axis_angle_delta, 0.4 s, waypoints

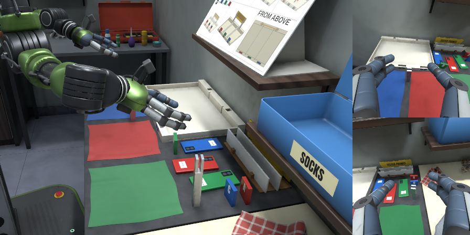R 358 -663 300, 85 -25 -47, -28 -96 0, 71, tips 0 -44 146, 12 43 147, -12 43 147. L 401 -127 299, 84 -25 -47, -29 -96 0, 69, tips 0 44 146, 12 -43 147, -12 -43 147. Base. Camera 21 -1203 625, 47 75 -47, 86 -51 3

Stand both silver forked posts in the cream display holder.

right position: 0.0 0.0 -11.3; gripper: 7.1; thumb: 0.0 0.0 0.0; index: 0.0 0.0 0.0; middle: 0.0 0.0 0.0
left position: 0.0 0.0 -11.3; gripper: 7.0; thumb: 0.0 0.0 0.0; index: 0.0 0.0 0.0; middle: 0.0 0.0 0.0
